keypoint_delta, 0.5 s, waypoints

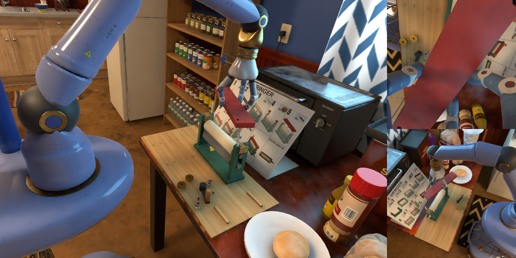R 172 315 711, 0 100 0, 99 0 15, 57, tips 0 -50 146, 25 17 145, -26 17 145. Base. Camera 606, 5 51 86, 100 -9 0

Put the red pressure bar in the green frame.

R489547550523500485481500518t500520497i499487498m499489498 B500500500
